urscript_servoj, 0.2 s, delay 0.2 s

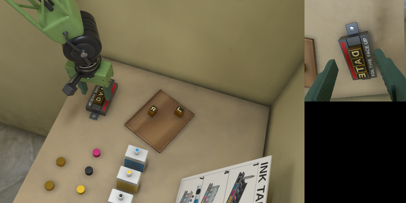R joints -14 37 114 -1 22 -58, 783 175 69, 12 3 -99, -94 31 -11, 60. Torso joints 583. Camera 845 -410 948, 9 54 -84, 100 -2 9
servoj([-0.2380, 0.6404, 1.9940, -0.0089, 0.3801, -1.0090])
rq_move(107)
set_torso([0.583])

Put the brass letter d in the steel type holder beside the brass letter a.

servoj([-0.2386, 0.5117, 2.2479, 0.0150, -0.1412, -1.0383])
